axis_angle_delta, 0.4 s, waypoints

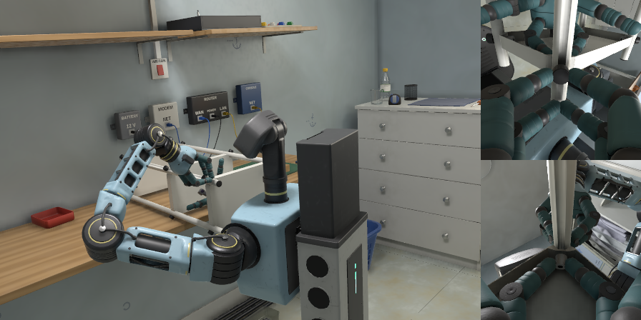R 315 -46 957, -20 67 72, 20 74 -64, 112, tips 18 -92 115, 19 92 115, -19 11 131, -19 -13 132. L 288 -2 993, -25 -69 -68, -12 -67 73, 12, tips 19 14 131, 19 -14 130, -19 -6 127, -19 5 127. Base. Camera -532 1007 1346, 55 -80 -23, -83 -55 -8

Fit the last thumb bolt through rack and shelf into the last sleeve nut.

right position: 0.0 -0.1 0.1; rotation: -0.70 -0.71 -0.02 0.7; thumb: 0.0 0.0 0.0; index: 0.0 0.0 0.0; middle: 0.0 -1.1 -0.4; ring: 0.0 1.2 -0.4
left position: 1.2 0.8 -1.2; rotation: -0.18 -0.68 -0.71 62.2; gripper: 0.0; thumb: 0.1 -1.2 -0.5; index: -0.2 1.8 -0.8; middle: 0.0 0.9 -0.5; ring: 0.0 -0.9 -0.5
base: 0.0 0.1 0.0
